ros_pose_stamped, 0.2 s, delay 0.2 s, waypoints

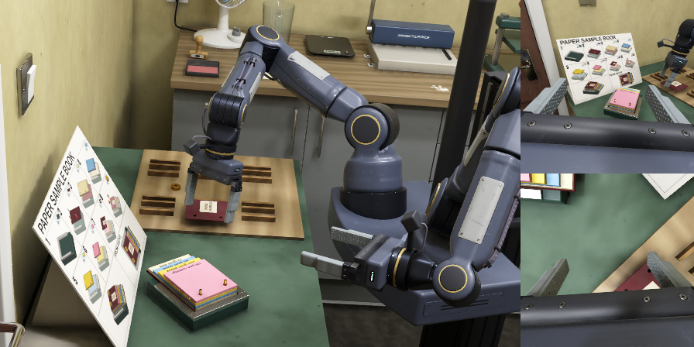R 465 -140 89, 16 16 -97, 53 -85 -5, 110. L 405 326 270, 69 -72 -7, -72 -68 -9, 110. Base. Camera 920 1366 966, -32 -84 -44, -95 31 9
right_pose: {position: {x: 0.4652, y: -0.1402, z: 0.0889}, orientation: {x: -0.956, y: -0.271, z: -0.102, w: 0.054}}
right_gripper: {position: 0.1100}
left_pose: {position: {x: 0.4049, y: 0.3261, z: 0.2703}, orientation: {x: 0.658, y: -0.319, z: 0.639, w: 0.238}}
left_gripper: {position: 0.1100}
base: {forward: 0.0000, left: 0.0000, turn_left: 0.000}

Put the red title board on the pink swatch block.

right_pose: {position: {x: 0.4392, y: -0.2308, z: 0.0734}, orientation: {x: -0.801, y: -0.563, z: -0.165, w: 0.121}}
left_pose: {position: {x: 0.4048, y: 0.3261, z: 0.2700}, orientation: {x: 0.658, y: -0.319, z: 0.639, w: 0.237}}
